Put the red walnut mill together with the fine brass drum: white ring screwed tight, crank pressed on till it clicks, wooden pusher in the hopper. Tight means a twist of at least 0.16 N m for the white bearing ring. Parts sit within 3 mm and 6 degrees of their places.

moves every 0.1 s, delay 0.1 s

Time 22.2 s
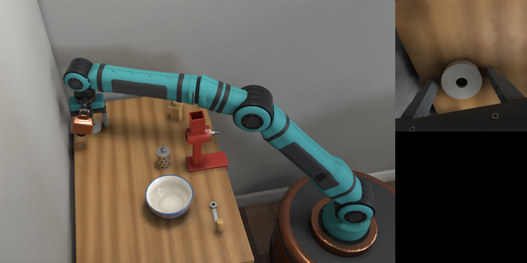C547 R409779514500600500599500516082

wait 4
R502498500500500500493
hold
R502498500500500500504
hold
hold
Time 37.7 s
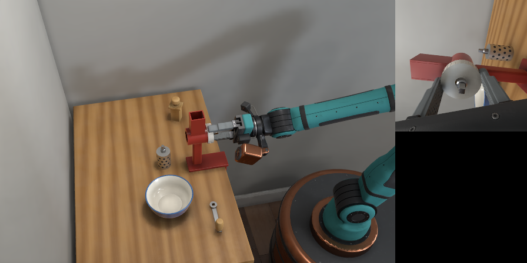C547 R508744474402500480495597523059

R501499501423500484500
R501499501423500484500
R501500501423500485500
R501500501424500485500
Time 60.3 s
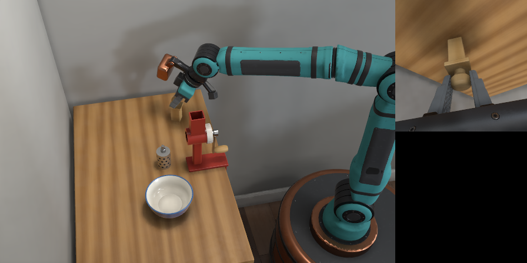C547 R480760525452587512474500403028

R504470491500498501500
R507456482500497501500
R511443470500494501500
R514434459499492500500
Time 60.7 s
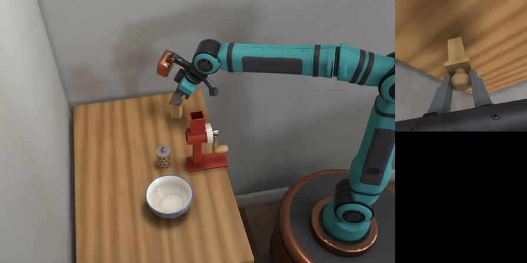C547 R481752523451587512476499403028

R517431451499490500500
R518428447498489500500
R519427445498488500500
R519426445497487499500
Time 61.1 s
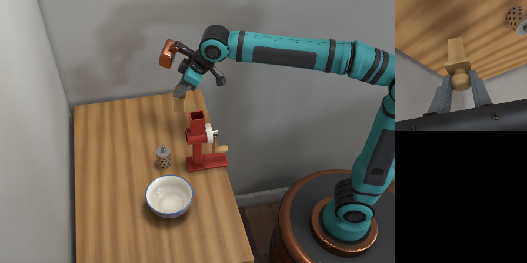C547 R485734510451587507484499401028

R520426445497485499500
R520429445497484498500
R521441441496482496500
R521455438496481494500
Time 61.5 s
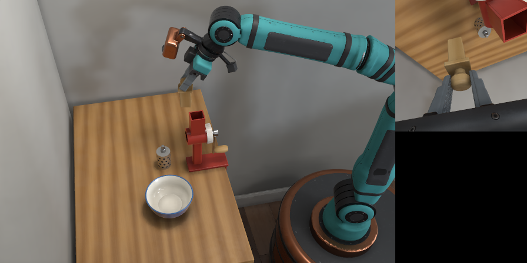C547 R491710492451587497501497400028

R519473444496483494500
R515487455497486495500
R511495471
hold
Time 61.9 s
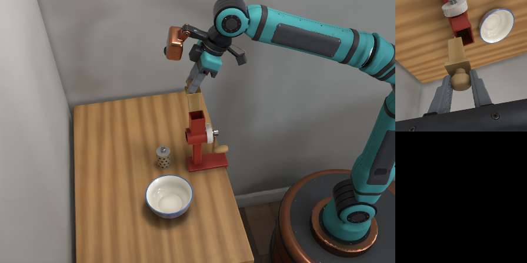C547 R496701477457590487516493401028

hold
R502499498
hold
hold
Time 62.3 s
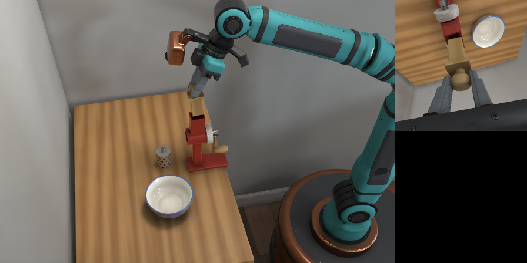C547 R497701473459590484519492402028

R501502499501500500500
R501505499
R501506499
R501506500
R500503501
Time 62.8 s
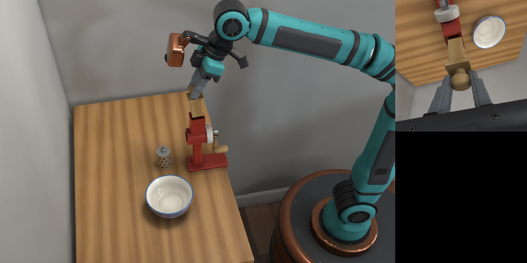C547 R497703473459590485519493402028

R499502502
R499502502
R500503501501500501500
R502505500502500502500
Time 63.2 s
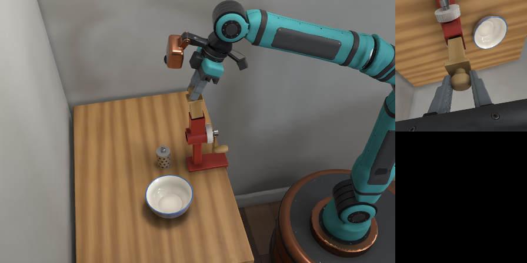C547 R496704473460590485519493402028

R504508498502500503500
R505515498503500505500
R506521497504500505500
R506527497504500506500
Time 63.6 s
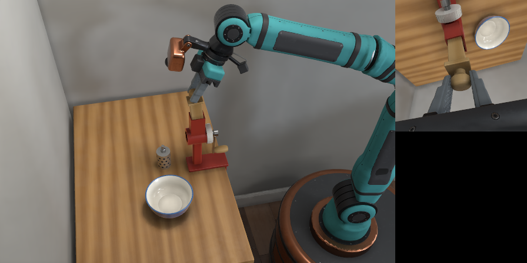C547 R497707473457589487520495402028

R506528497503500505500
R505525498502500504500
R504520499
R503514499
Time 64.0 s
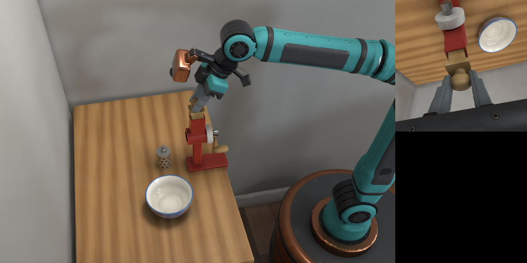C547 R498716472452587490520500402028

R502509499
hold
hold
hold
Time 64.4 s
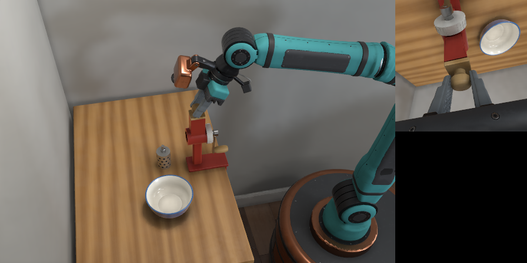C547 R498719472452587490520500402028

hold
hold
R501500500500500500526
hold
hold
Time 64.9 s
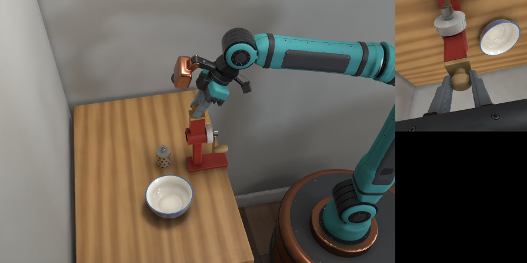C547 R498719472452587490520500402047

hold
R503496501
R505492501
R509484502
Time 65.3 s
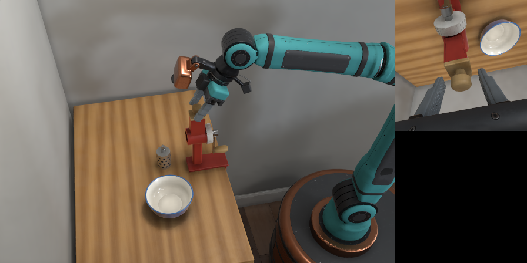C547 R498719472452587490520500402054

R514474502
R519464503501500500500
R524455503503501500500
R526450503504502500500
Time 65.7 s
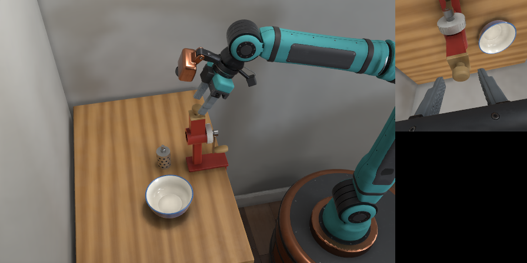C547 R502712473452587491520500402054

R526449503505502500500
R523454503504502499500
R519464502503502499500
R513475502
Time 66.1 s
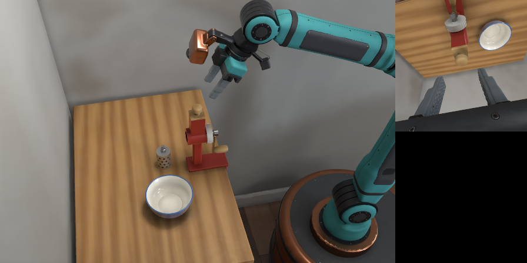C547 R509697474452588496518505402054

R508486501501501500500
hold
hold
hold
